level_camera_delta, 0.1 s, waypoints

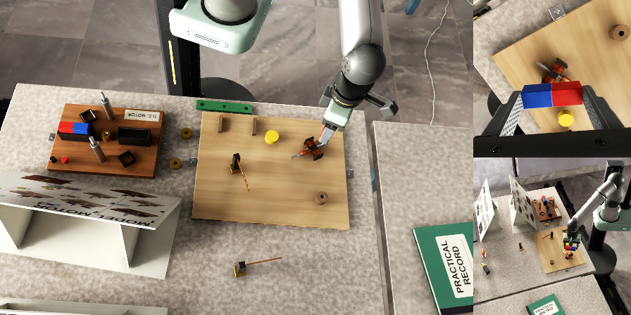R 267 792 473, 0 100 0, -43 0 -90, 70. Base. Camera 923, 6 90 44, 100 -6 0

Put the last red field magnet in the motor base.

R500499500500500500490 B516505403
